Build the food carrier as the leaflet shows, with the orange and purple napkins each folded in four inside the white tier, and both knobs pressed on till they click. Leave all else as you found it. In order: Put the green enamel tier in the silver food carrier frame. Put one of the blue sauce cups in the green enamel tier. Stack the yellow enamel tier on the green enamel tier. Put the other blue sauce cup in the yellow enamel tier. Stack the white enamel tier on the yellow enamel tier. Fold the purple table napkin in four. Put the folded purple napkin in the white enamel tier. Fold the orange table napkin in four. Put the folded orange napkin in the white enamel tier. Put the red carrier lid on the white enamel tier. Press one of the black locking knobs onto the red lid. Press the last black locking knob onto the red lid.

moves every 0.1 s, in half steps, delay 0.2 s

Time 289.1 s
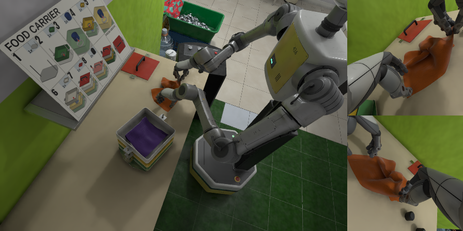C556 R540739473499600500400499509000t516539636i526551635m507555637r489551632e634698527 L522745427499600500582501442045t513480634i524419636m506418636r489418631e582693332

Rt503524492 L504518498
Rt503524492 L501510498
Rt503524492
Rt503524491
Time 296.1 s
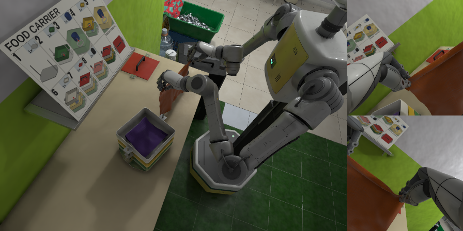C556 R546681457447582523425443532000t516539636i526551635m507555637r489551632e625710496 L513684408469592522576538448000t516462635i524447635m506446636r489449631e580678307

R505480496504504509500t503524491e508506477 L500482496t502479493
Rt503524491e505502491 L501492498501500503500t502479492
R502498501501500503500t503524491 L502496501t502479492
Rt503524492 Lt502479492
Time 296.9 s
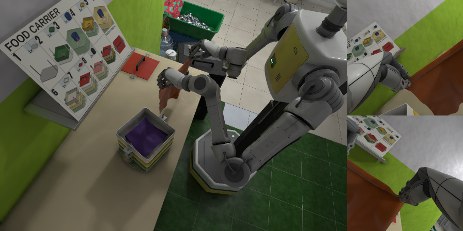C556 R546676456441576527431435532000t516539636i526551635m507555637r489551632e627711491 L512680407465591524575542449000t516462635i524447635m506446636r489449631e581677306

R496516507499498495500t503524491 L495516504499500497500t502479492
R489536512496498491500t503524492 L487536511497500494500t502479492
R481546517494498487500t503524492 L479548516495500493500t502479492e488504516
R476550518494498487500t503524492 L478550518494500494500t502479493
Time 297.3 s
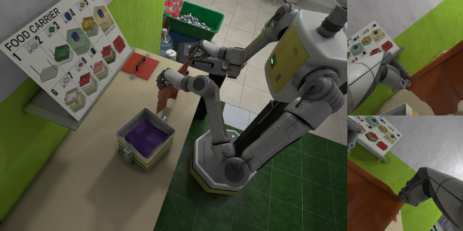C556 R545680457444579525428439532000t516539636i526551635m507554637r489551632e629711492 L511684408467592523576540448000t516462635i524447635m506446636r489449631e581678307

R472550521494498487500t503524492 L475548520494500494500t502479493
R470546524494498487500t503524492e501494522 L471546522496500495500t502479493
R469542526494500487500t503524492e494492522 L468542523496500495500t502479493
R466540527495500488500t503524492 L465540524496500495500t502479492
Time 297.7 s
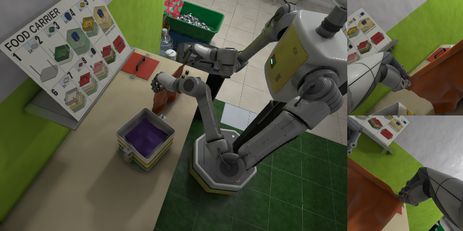C556 R538693462453586520421449534000t516539636i526551635m507555637r489551632e631711496 L504697412472594519578534447000t516462635i524447635m506446636r489449631e578679313

R462536529495498488500t503524492 L462538526498500496500t502479492
R460534530495498488500t503524492 L461536528498500496500t502479492
R460534530495500488500t503524492 L461532528498500496500t502479493
R460534530495500488500t503524492 L461532528498500496500t502479493
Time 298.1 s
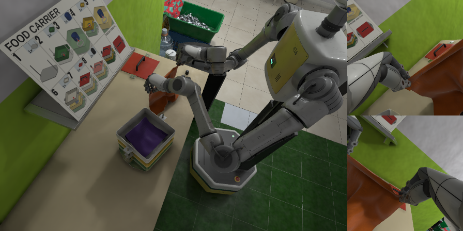C556 R531700467461590517417457535000t516539636i526551635m507555637r489551632e629710499 L496705418476596517579530446000t516462635i524447635m506446636r489449631e574680321

R460532530494498490500t503524492e477488519 L462534526498498496500t502479493
R460532530494498490500t503524492e475488520 L462532526497500498500t502479493
R460532530495500488500t503524492e474488513 L461532528497500498500t502479492
R458532529495500488500t503524492e473486510 L459532527498500496500t502479492
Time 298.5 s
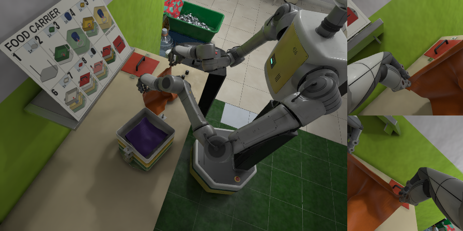C556 R521708473469594513413466537000t516539636i526552635m507555637r489551632e625708503 L488713424479597515580526445000t516462635i524447635m506445636r489449631e569679330

R460532530495498488500t503524492e472486512 L460532525498500496500t502479492
R461532528494498490500t503524492e472488512 L462532526t502479493
R467526525495500493500t503524492 L469524521498500499500t502479493
R477518517497500494500t503524492m499491496 L478518515t502479493
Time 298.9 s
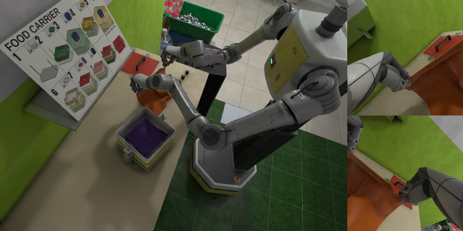C556 R512716479478597509410476537000t517539636i526552635m507555637r489551632e619705505 L478720430482598513580522445000t516462635i524447635m506446636r489449631e565677341

R488508509t503524492 L489506507498498499500t502479492
Rt503524492 Lt502479492
Rt503524491 L502498497t502479492
Rt503524491 Lt502479493
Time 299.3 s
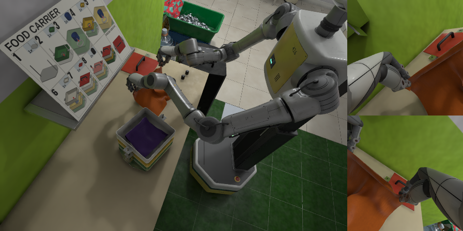C556 R509719482481598508410479537000t517539636i526552635m506555637r489551632e617704506 L475723432483598511581520445000t516462635i524447635m506446636r489449631e563676346

Rt503524491 Lt502479493
Rt503524492 Lt502479493
Rt503524492 Lt502479493
R505500496501498498500t503524492 L507498495t502479492
R510502490499494495500t503524491 L520502481498494496500t502479492
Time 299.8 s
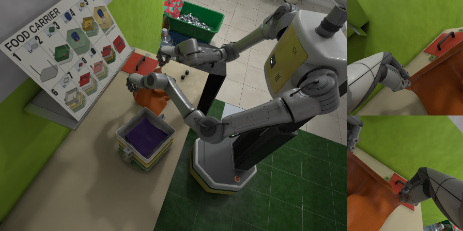C556 R509719482481598508410479537000t517539636i526552635m506554637r489551632e617704505 L475723432483598511581520445000t516462635i524447635m506445636r489449631e563676346

R514506483498490492500t503524491 L530506471495490493500t502479492
R518512480496490491500t503524491 L536510470495490493500t502479493
R523518481496492491500t503524492 L534516473495492493500t502479493
R528524479498494492500t503524492 L531522474495496493500t502479493e508506482
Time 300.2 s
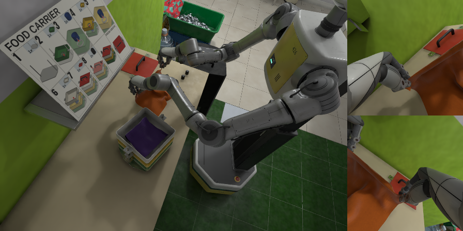C556 R512721479485599505407485532000t517539636i526552635m506554637r489551632e618704506 L481725427487599508585516449000t516462635i524447635m506446636r489449631e566679342

R529528478497496494500t503524492 L530522476497498494500t502479493e508504482
R530530480499498495500t503524491 L528524479497498494500t502479492e511506485
R532530481499500495500t503524491 L527524481497500494500t502479492
R530528480499500495500t503524491 L526524483496500495500t502479492
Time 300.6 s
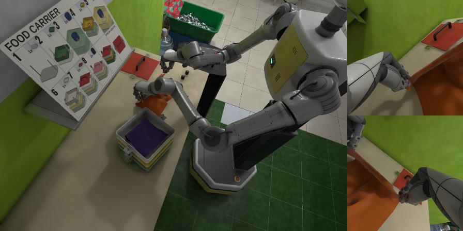C556 R519728474491600503405491529000t517540636i526552635m506555637r489551632e622706504 L488731422492600505587509451000t516462635i524447635m506445636r489449631e569681338

R529528482499500495500t503524492 L523522483498500496500t502479493
R528528484499500495500t503524492 L522522485498500496500t502479493
R528526484499500495500t503524492 L524522486499500495500t502479493
R528526484499500495500t503524491 L525520484499500495500t502479492
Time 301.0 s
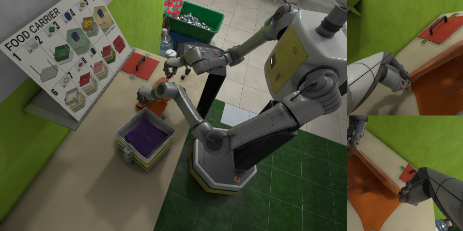C556 R524734470495600502405494530000t517540636i526552635m506555637r489551632e626708502 L492736419495600503587506451000t516462635i524447635m506445636r489449631e572683335

R528524484t503524491 L522518485498500496500t502479492
R528526484499500497500t503524491e515504497 L522520485498500496500t502479492
R527524485499500495500t503524491 L521518487498502496500t502479493
R520518489t503524491 L518514489498502496500t502479493
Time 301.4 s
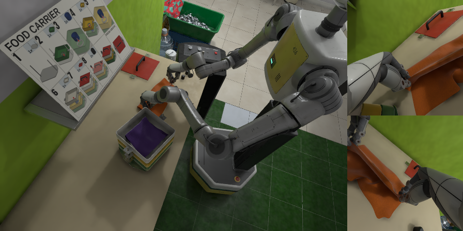C556 R530740466498600501405497530000t517540636i526552635m506555637r489551632e631710500 L497741416498600501587502451000t516462635i524447635m506445636r489449631e574686332

R516514493499500497500t503524491 L513510494t502479493
Rt503524491 L506504497t502479492
Rt503524492 Lt502479492
Rt503524492 Lt502479492
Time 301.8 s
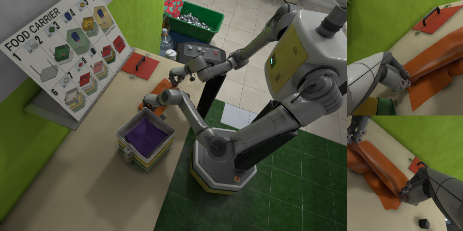C556 R533744465500600500405500530000t517540636i526552635m506554637r489551632e633711499 L500743414500600500587500451000t516462635i524447635m506445636r489449631e576686331

Rt503524492 Lt502479493
R503498499t503524491 L501496498t502479493
R507496495t503524491 L507496495t502479493
R513496494t503523491 L514496492t502479493
R512496495t502517494i497495498m501496497r500504500 Lt502485495i499506498m500502498r500496500
Rt500504497i500509502m501506498r500512501 Lt500496498i501495500m501494499r500488501
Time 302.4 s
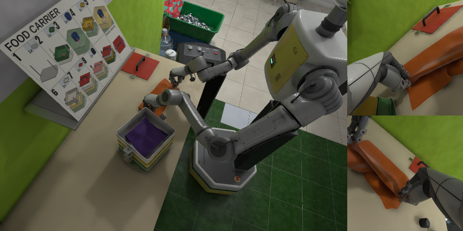C556 R534743464500600500405500530000t517540636i526552635m506554637r489551632e634711499 L502743413500600500587500451000t516462635i524447635m506445636r489449631e577687330

Rt499495498i500512500m501515500r500516500 L501498498t499505499i501484501m501487499r500481502
Rt499492499i500517501m500514499 Lt499507500i501485500m500487500r500487500
Ri500516499r500508499 Li500488499m500491500r500493499
Ri499507499m500502499 Li500497499m500497500
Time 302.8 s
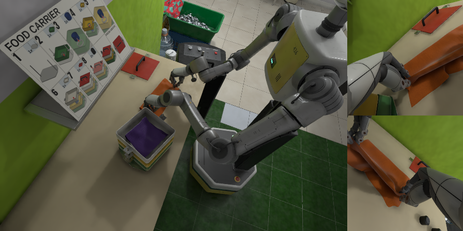C556 R535743464500600500405500530007t517539634i525559636m507564636r489564632e634711499 L502743413500600500587500451009t517462634i525438636m507437635r489435633e577687329

Rt500499500 Lt500501500
R501496498t500499500i500498500m499500500r500501500 L502494501r500499500
R501476498t499496500i500503500m500504500r500504500 L502476501500498500500t499504500i500496501m500496500r500496500
R500454500500496500500t500498500i500501500m500502500r500502500 L503454499t500501500i500499500m500499500r500498500
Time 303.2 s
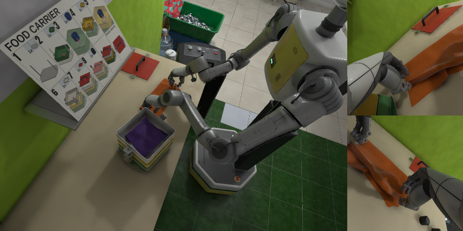C556 R535743464500600500405500530021t516532634i525570635m507569635r489569631e634711499 L502743413500600500587500451020t516467634i525431635m507431635r489431631e577687329

R492450498498486499500t499496500i500504500m500504500r500505500 L508450502502490501500t499504500i500496500m500496500r500496500
R484460495497474498500t499494500i500506500m500506500r500506500 L512460507502480501500t499506500i500494500m500494500r500494500
R480478495496468500500t498491500i500509500m500509500r500509500 L515478511504476500500t499509499i500490500m500491500r500491500
R477490496496464500500t498489500i500511500m500511500r500510500 L516492512504474500500t498511499i500489500m500489500r500489500e510518522
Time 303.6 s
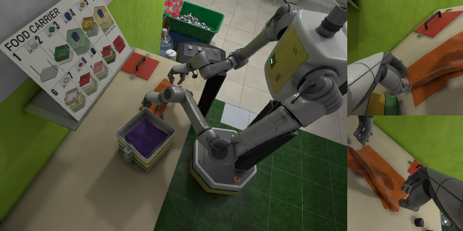C556 R533735463500600499403501523028t515529634i525573635m506573635r489573631e630709502 L503734413499600501590501456026t515470634i525428635m507428635r489427631e577686329

R478496494494462499500t498490500i500510500m500510500r500510500 L516498512504472500500t498510500i500490500m500490500r500490500
R476496493494462499500i500506500 L517498510503472502500t499507500
R476498493494464499500r500503500 L516498509503472502500
R476498493494464499500 L516498509503472502500
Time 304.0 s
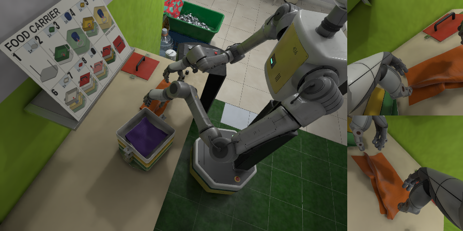C556 R528733462502600496400502495052t513517634i525585635m507585635r489586631e624704510 L506733416499600504597503475051t513483634i525415635m507415635r489415632e580691334

R476498493496462500500 L517498510502472501500
R476496493496462500500 L517498510503472499500
R475498491494464499500 L518500513504472500500
R475502488494464499500 L517502514503472502500e511514536
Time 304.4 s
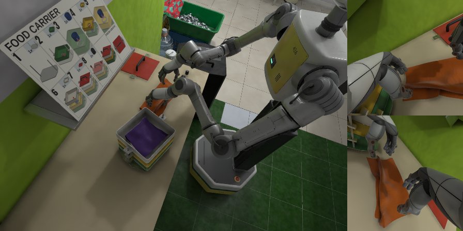C556 R522733460505600494406502467056t513515634i525586635m507587635r489587631e616698518 L509732418496600507600504497055t513485634i525414635m507413635r489413631e585696341

R473506482494462499500 L519506520503472502500
R473508480494462499500 L519510523503474502500
R474508478496464500500 L521510524503474502500
R472508477496464500500 L520510525503472502500
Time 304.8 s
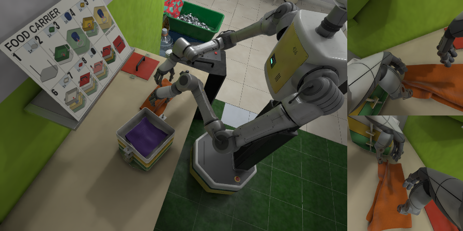C556 R516734456508599492421502438056t513515634i525586635m507587635r489587631e606690521 L513734423494599509598504521055t513485634i525413635m507413635r489413631e588700350

R472508477494464499500 L520510525504472500500
R472508477494464499500 L519510523504472500500
R473508475497462498500 L519510523503472502500
R475510476497462498500 L521510524503472502500
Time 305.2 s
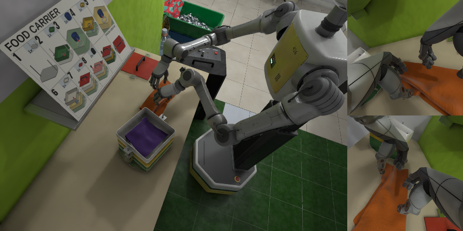C556 R510736452511599491439500421056t513515634i525586635m507587635r489587631e594683518 L516736428491599511592504539055t513485634i525413635m507413635r489413631e593703361

R475508479496468500500 L519508523503476502500e507498541
R479504481497472501500 L515506518503480502500e494492527
R486502485497480501500 L511504513503484499500e490490517
R493500489498488499500 L508502507501490498500e487490511
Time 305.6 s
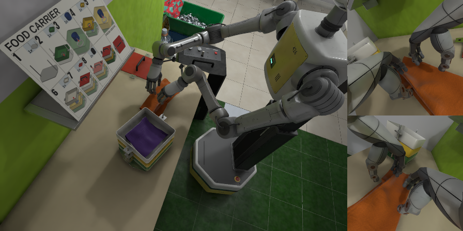C556 R504739448515599491462498408056t513515634i525586635m507587635r489587631e582678509 L520739434487599511582504557055t513485634i525413635m507413635r489413631e595703369

R499498495500494500500 L506500501500496500500e491494504
R501498498
L503498499
hold
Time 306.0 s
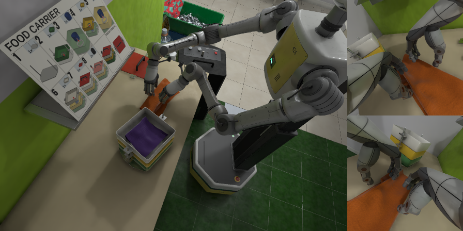C556 R502739446516598491470497405056t513515634i525586635m507587635r489587631e579676506 L521739435487598511578503562055t513485634i525413635m507413635r489413631e594702371

R504496500
R516490512
R530482524 Lt500498500i500501500m500501500r500502500
R531482527 L495494493500508500500t500497500r500503500
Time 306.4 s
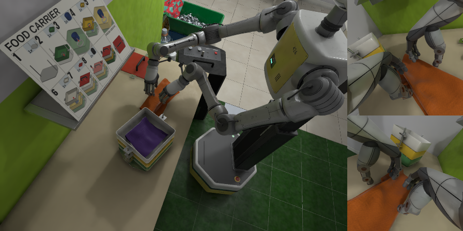C556 R503739446516598492470497405056t513515634i525586635m507587635r489587631e581676508 L521739435487598511578503562055t513485634i525413635m507413635r489413631e594702371

R523488520 L487492486498518499500t501492500i500504500m500502500
R512494507 L479490476496528500500t500499500i500502500m500502500
R505498499 L475490472494534499500t500495500i500503500m500502500
L475490472495536497500t500503500i499500500
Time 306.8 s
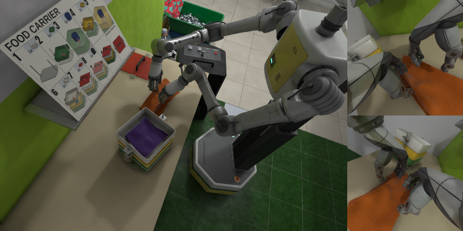C556 R508736452515598492470497405056t513515634i525586635m507587635r489587631e585677514 L519738434489599511584504554048t514480634i525416635m507415635r489416631e591701365

L477490473495536497500i500499500e470484444
L479492472494536499500i500499500e471482442
R503498499 L481494473496536500500e475482444
L482496471497536498500
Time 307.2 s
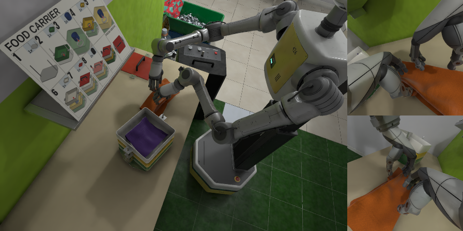C556 R508736452516598492470497405056t513515634i525586635m507587635r489587631e585677515 L513737427493599508597504526049t513482634i525416635m507416635r489416632e586698353

L481496468495536497500
L480498470494536499500
L484498472496536500500
L485502473495536497500
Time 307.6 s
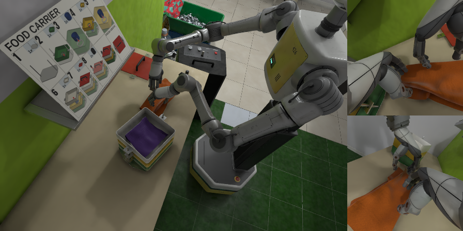C556 R508736452516598492470497405056t513515634i525586635m507587635r489587631e585677515 L508736421497600505600503498050t513482634i525416635m507416635r489416632e581694341

L486504476495534497500e476468458
L490506478497530498500e479470465
L492508482497526498500
L495506488498520499500
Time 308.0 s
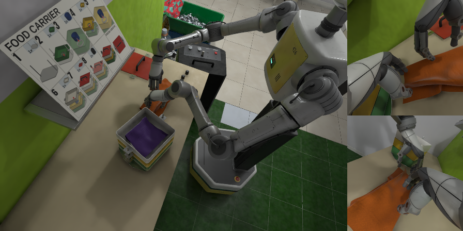C556 R508736452516598492470497405056t513515634i525586635m507587635r489587631e585677515 L505737416499600502597501475050t513482634i525416635m507416635r489416632e577688331

L498504492500512500500
hold
hold
L503498499500500500500
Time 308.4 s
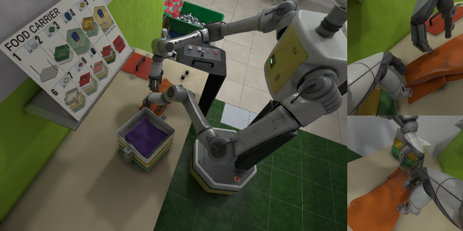C556 R508736452516598492470497405056t513515634i525586635m507587635r489587631e585677515 L504739413500600500593500462050t513482634i525416635m507416635r489416632e576685328

hold
L503500499
L503510495
L503520490
L502526492
L502528497
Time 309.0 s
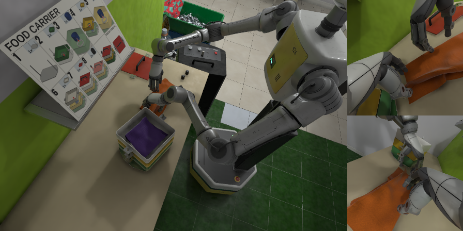C556 R508736452516598492470497405056t513515634i525586635m507587635r489587631e585677515 L504742412500600500593500462050t513482634i525416635m507416635r489416632e577686328

L503522499499502502500
L503516499
L503508499500500500500
hold
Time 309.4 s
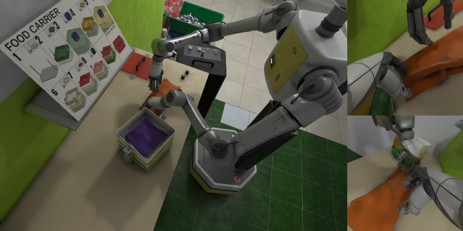C556 R508736452516598492470497405056t513515634i525586635m507587635r489587631e585677515 L504747412500600500592500461050t513482634i525416635m507416635r489416632e578688329

hold
Lt500497500i500503500m500503500r500503500
Lt501495500i500505500m500505500r500505500
Li500505500m500505500r500505500
Lt501496500i500505500m500505500r500505500
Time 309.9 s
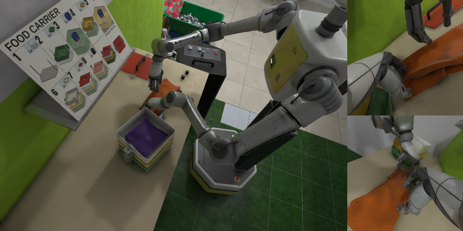C556 R508736452516598492470497405056t513515634i525586635m507587635r489587631e585677515 L504747412500600500592500461047t513481634i525417635m507418635r489417632e578688329

Lt501496500i500505500m500505500r500505500
Li500505500m500505500r500505500
Lt501497500i500505500m500505500r500505500
Lt501497500i500505500m500505500r500506500
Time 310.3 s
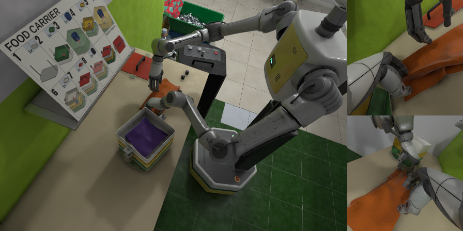C556 R508736452516598492470497405056t513515634i525586635m507587635r489587631e585677515 L504747412500600500592500461035t514476634i525424635m507425635r489424632e578688329

Lt501497500i500505500m500505500r500506500
Lt501496500i500505500m500505500r500506500
Li500505500m500505500r500506500
Lt501496500i500505500m500505500r500506500
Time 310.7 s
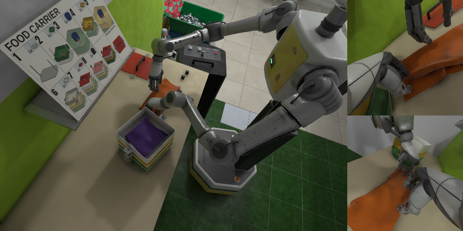C556 R508736452516598492470497405056t513515634i525586635m507587635r489587631e585677515 L504747412500600500592500461025t515472634i525430635m507431635r489431632e578688329

Lt501496500i500505500m500505500r500506500
Li500505500m500505500r500506500
Lt501496500i500505500m500505500r500506500
Lt501496501i500506500m500505500r500506500
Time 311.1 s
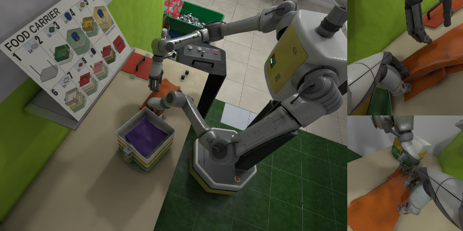C556 R508736452516598492470497405056t513515634i525586635m507587635r489587631e585677515 L504747412500600500592500461015t516468634i525436636m507437635r489438632e578688329

Li500506500m500505500r500506500
Lt501495500i500506500m500505500r500506500
Lt501494500i500506499m500506500
Lt501493500i500505499m500506500
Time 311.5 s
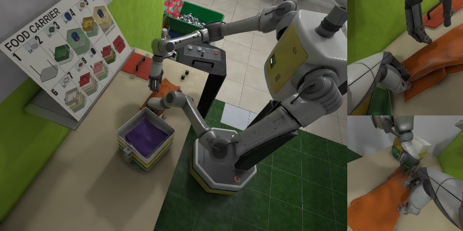C556 R508736452516598492470497405056t513515634i525586635m507587635r489587631e585677515 L504747412500600500592500461004t516464635i525443636m507443636r489446632e578688329

Lt501494500
Lt501492499
Lt501492498i499504499m499504498
Lt502485495i498508497m499506497
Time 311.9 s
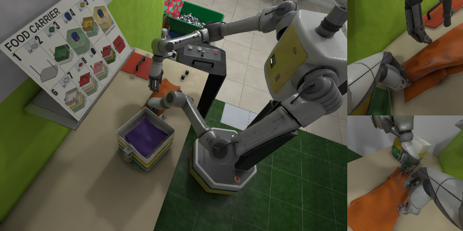C556 R508736452516598492470497405056t513515634i525586635m507587635r489587631e585677515 L504747412500600500592500461000t517461636i526447635m507447637r489449632e578688329

Lt503479492i497511495m499507495
Lt503478492i496512495m499507496
Lt503478492
Lt502479492
L501496498499500497500t502479492
L500492500497500494500t502479492
